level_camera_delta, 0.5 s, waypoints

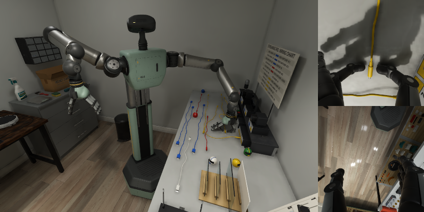R -408 397 709, 0 100 0, 100 0 10, 126, tips 0 -75 145, 23 74 147, 0 74 147, -23 74 147. L 519 764 989, -4 100 3, 95 5 -30, 23, tips 0 20 128, 23 -103 129, 0 -20 130, -23 -101 130. Base. Camera 764, -1 46 89, 100 2 0

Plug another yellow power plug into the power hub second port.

R500500500m500500500r500500500 L499503501500500500492t500497501i500499500m500505500r500499498 B500500500
